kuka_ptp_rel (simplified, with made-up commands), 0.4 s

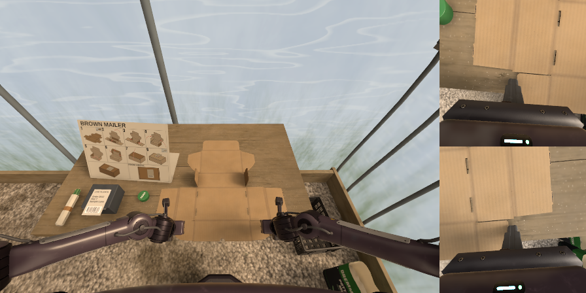R joints 27 53 -81 100 -24 -47 101, 371 -213 830, 31 -2 -95, 0 -100 2, 0. L joints 26 50 -80 100 -25 -50 103, 367 193 829, 31 3 -95, 1 -100 -3, 0. Torso joints 917. Base. Head 0 49. Camera 133 0 1624, 65 0 -76, 0 -100 0

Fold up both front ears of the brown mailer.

R: PTP_REL {A1 1.52, A2 1.30, A3 0.80, A4 4.08, A5 -4.62, A6 -1.97, A7 3.93}
L: PTP_REL {A1 -0.07, A2 1.01, A3 2.78, A4 4.00, A5 -5.13, A6 -2.33, A7 3.24}
